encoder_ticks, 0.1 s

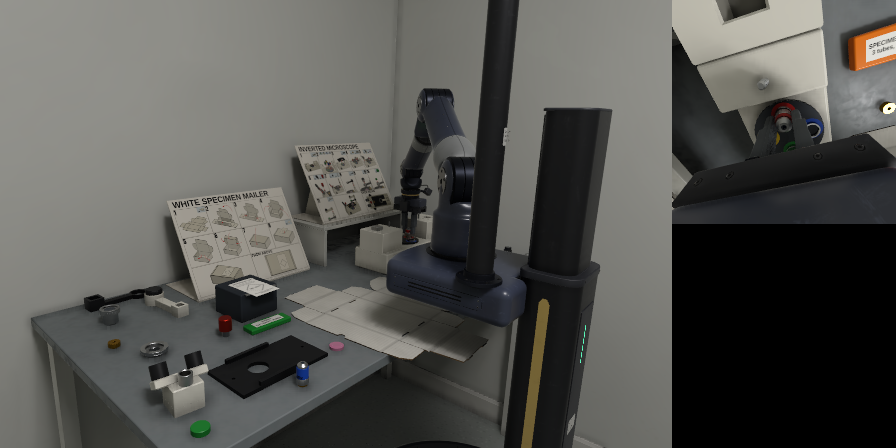R joints 44 66 58 0 56 44, 478 -407 868, 0 -1 -100, -100 -3 0, 24. Torso joints 571. Base. Camera -442 996 1265, 66 -72 -22, -74 -68 2
2550,2795,2709,2043,2686,2551,24,571,0,0,2048

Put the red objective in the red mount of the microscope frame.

2551,2799,2706,2043,2688,2869,18,571,0,0,2048
